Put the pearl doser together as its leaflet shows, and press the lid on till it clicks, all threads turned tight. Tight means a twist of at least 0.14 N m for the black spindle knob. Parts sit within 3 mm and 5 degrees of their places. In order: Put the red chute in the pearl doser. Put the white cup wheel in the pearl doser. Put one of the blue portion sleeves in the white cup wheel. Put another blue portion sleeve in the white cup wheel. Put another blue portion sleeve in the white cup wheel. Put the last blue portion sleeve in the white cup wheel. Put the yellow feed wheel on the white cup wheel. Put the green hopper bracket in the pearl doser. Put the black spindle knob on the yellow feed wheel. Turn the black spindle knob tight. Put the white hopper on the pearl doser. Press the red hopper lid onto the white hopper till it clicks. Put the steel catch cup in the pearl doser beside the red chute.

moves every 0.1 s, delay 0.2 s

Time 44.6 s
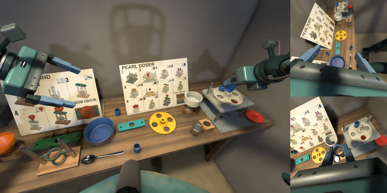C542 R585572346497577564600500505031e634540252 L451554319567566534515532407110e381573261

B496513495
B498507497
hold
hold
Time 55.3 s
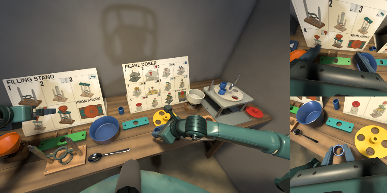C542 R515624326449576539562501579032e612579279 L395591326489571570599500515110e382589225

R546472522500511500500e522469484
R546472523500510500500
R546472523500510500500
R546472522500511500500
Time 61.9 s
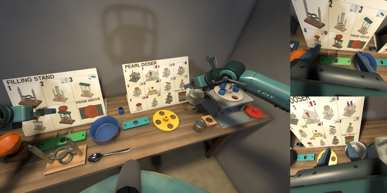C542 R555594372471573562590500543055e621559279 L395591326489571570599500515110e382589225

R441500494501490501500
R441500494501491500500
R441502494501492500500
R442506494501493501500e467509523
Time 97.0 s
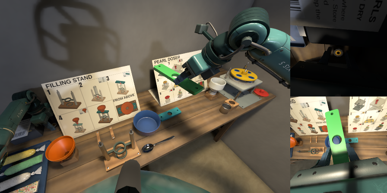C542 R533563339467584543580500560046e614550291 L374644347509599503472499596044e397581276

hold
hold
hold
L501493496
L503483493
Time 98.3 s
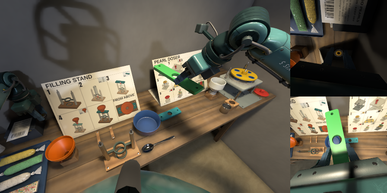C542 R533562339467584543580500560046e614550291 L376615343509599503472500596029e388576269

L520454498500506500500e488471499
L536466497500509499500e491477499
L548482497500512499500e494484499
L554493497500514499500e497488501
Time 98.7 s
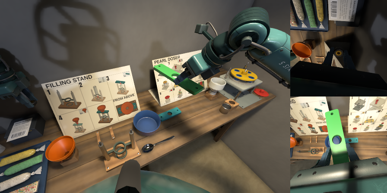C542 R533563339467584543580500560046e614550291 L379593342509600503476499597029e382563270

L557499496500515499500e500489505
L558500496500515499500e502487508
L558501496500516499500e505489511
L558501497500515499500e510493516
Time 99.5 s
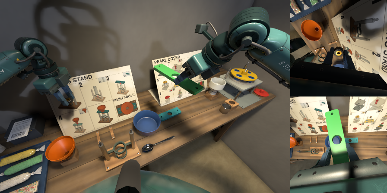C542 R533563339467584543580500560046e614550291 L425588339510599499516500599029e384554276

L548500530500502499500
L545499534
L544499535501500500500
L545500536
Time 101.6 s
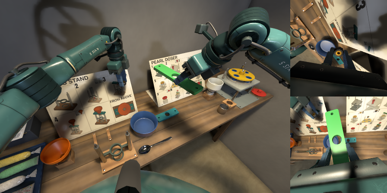C542 R533563339467584543580500560046e614550291 L475588370510599498525500597029e435545305

B510479492
B511477491
B512474491
B512472490
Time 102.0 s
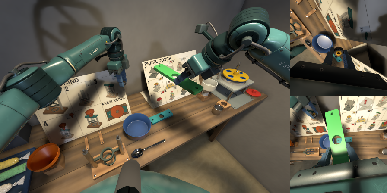C542 R533563339467584543580500560046e614550291 L475588370510599498525500597029e435545305

B513470489
B514468488
B516467488
B516465487
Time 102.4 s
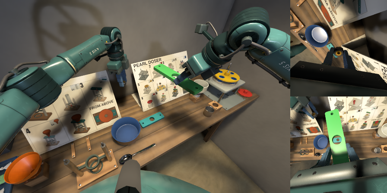C542 R533563339467584543580500560046e614550291 L475588370510599498525500597029e435545305

B516464486
B517463486
B518462486
B518460486
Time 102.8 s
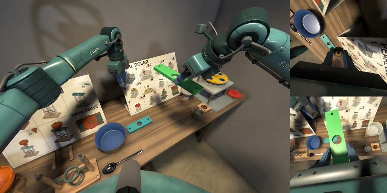C542 R533563339467584543580500560046e614550291 L475588370510599498525500597029e435545305

B518459485
B518459485
B519459484
B519458484
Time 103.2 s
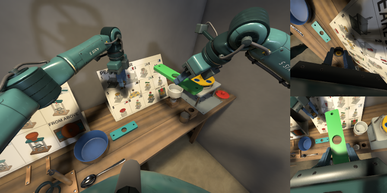C542 R533563339467584543580500560046e614550291 L475588370510599498525500597029e435545305

B519458485
B519458485
B519458485
B519459484
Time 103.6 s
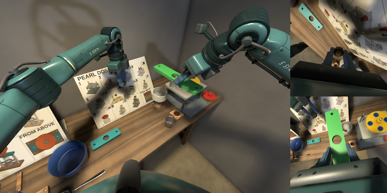C542 R533563339467584543580500560046e614550291 L475588370510599498525500597029e435545305

B518460485
B518460485
B517461486
B517462486
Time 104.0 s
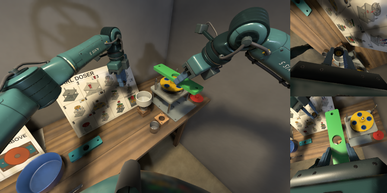C542 R533563339467584543580500560046e614550291 L475588370510599498525500597029e435545305

B517463486
B517464487
B515466488
B514468488
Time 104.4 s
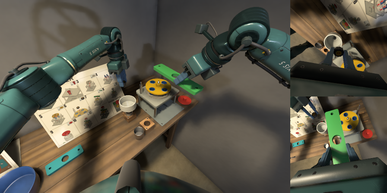C542 R533563339467584543580500560046e614550291 L475588370510599498525500597029e435545305

B514470488
R500499500 B514471489
B512473491
B511476491
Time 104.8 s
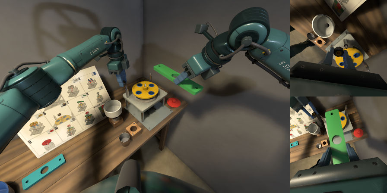C542 R533563339467584543580500560046e614550291 L475588370510599498525500597029e435545305

B510478492
B509480492
B508482494
B507485494
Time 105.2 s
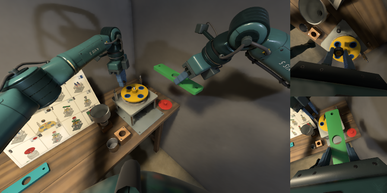C542 R533563339467584543580500560046e614550291 L475588370510599498525500597029e435545305

B506488495
B505491496
B503493498
B502495499
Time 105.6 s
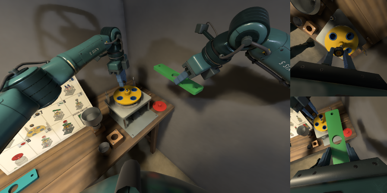C542 R533563339467584543580500560046e614550291 L475588370510599498525500597029e435545305

hold
hold
hold
hold
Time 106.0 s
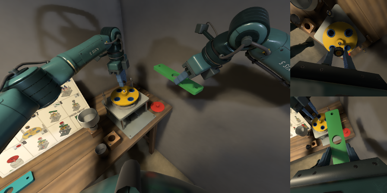C542 R533563339467584543580500560046e614550291 L475588370510599498525500597029e435545305

hold
R500495500 L500506502
R500490500 L499511503
R500482500500501500500 L500514502
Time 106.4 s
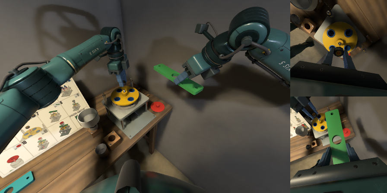C542 R533562339467584543580500560046e614550291 L475588370510599498525500597029e435545305

R501478500500502500500 L501512501
R500479500 L501509500
R500486500
R500493500
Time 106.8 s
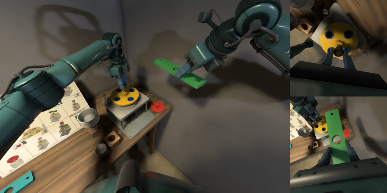C542 R533555339468584544581500559046e613548293 L475593371510599498525500597029e436547305

hold
L500500500
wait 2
L499503500
L499506500500500501500
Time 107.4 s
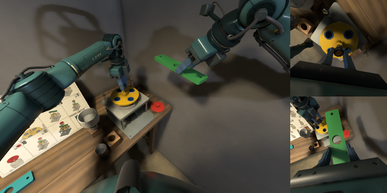C542 R533552339468584544581500558046e612546294 L475594371510599498525500597029e436548305

L499507500
L500506500
L500506500
L500505500
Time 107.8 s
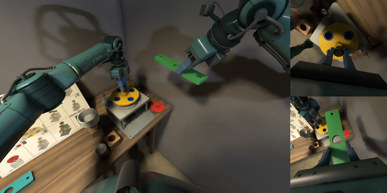C542 R533552339468584544581500559046e612546294 L475596371509600498525500597029e436548305

L500504500
L500503500
hold
hold
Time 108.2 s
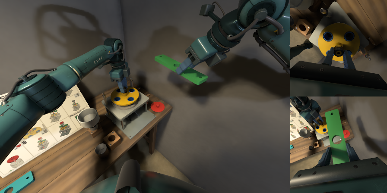C542 R533552339468584544581500559046e612546294 L475598371509600498525500597029e436549305

L500501500500500500515
hold
hold
hold
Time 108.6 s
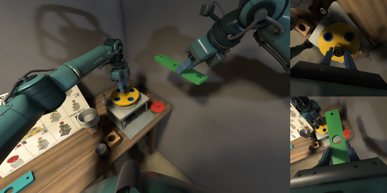C542 R533552339468584544581500558046e612546294 L475598371509600498525500597039e436550305

hold
L500500500501500502500
L499501501502500505500
L499501501502500506500
L500501500502500506500
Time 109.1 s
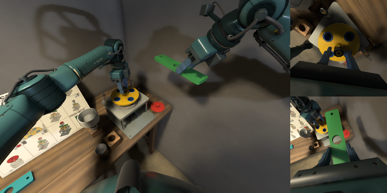C542 R533552339468584544581500558046e612546294 L475599371507600498525500597044e436550305

L500500500501500504500
L500500500
hold
L500500499500500500479
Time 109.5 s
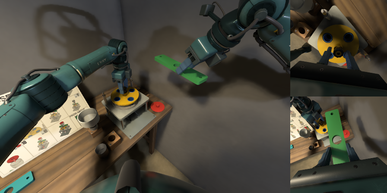C542 R533552339468584544581500558046e612546294 L474599371500600501524499597044e437549305

hold
L500500500
hold
hold
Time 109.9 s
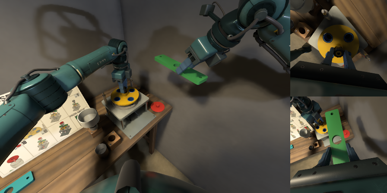C542 R533552339468584544581500559046e612546294 L475599371500600501525499597030e437549305

hold
L500501500500522500500
L500501500500544500500
L500501500499554500500
L500501500499554500500
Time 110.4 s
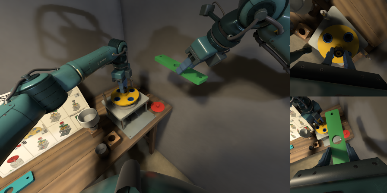C542 R533552339468584544581500559046e612546294 L475599371500600501535499594030e437549305

L500501501500554500500
L500501501500554500500
L500501501500554501500
L500501501500554501500
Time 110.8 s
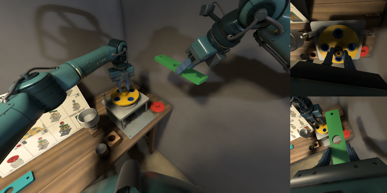C542 R533552339468584544581500559046e612546295 L475599371500600501591499542030e437548305

L500501501500554501500
L500501501500555501500
L500501501500555501500
L500501501500554501500
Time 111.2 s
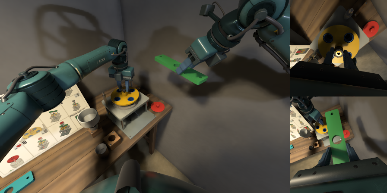C542 R533552339468584544581500558046e612546295 L475599371500600501594500466030e437547305

L500501501500554501500
L501501501500554501500
L501501501500554501500
L501501501500555500500
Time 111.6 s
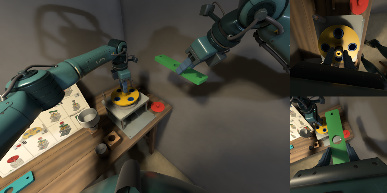C542 R533552339468584544581500558046e612546294 L474599371501600501542501409030e437547305

L501501501500555500500
L501501501500554500500
L501501500500554500500
L501501500500555500500
